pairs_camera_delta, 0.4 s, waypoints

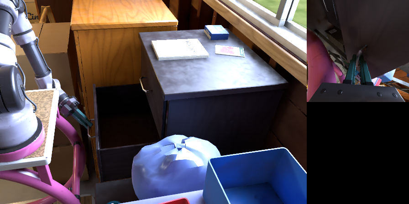R -288 104 1183, 74 68 -3, 62 -69 -36, 10. Camera 903, 3 -80 -60

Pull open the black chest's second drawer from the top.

position x=-12 y=+2 z=-2 rotation rx=+0.2 ry=-0.4 rz=+0.1 grip=+26
